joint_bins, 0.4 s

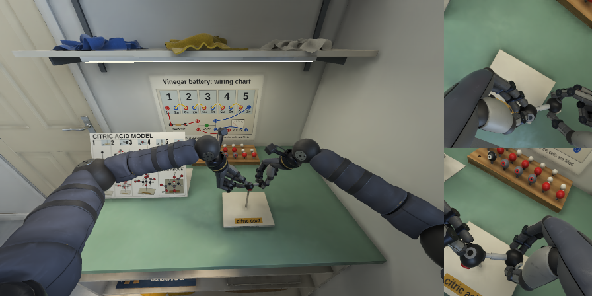R joints 74 30 -72 90 75 -68 40, 571 -31 133, -30 23 -92, 90 40 -20, 25, tips 16 25 124, 24 66 126, 6 65 125, -10 43 56, -22 42 51. L joints 75 40 -74 111 75 -75 152, 521 38 164, 10 -84 -53, -28 -53 80, 4, tips 14 -37 125, 24 -57 126, 6 -56 125, -10 -40 66, -21 -39 60. Torso joints 710. Base. Head 14 35. Camera 136 22 588, 79 20 -58, 25 -97 0

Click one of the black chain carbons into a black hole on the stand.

128 127 128 131 127 127 132 27 128 128 128 128 128 128 128 128 128 128 128 128 128 128 128 128 127 128 127 127 128 128 11 129 128 128 128 128 128 128 128 128 128 128 128 128 128 128 128 128 128 128 128 128
